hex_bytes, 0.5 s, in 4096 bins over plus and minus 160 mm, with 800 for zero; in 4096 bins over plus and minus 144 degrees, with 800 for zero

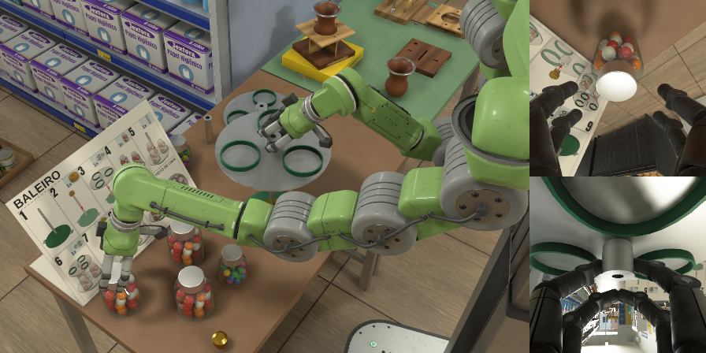R 13 910 979, -58 74 33, -49 0 -87, 26, tips 19 -21 146, 18 22 146, -18 5 140, -18 -5 141. L -323 1042 708, -34 94 -5, 16 0 -99, 89, tips 18 52 147, 18 -52 147, -18 -52 147, -18 52 146. Base. Camera 1197, 0 73 68, 100 0 0

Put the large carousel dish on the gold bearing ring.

8FC80290F800800800E8F8008008008008008008008008008008008008008008008008008004B2800800800800800800800800800800800800800800800
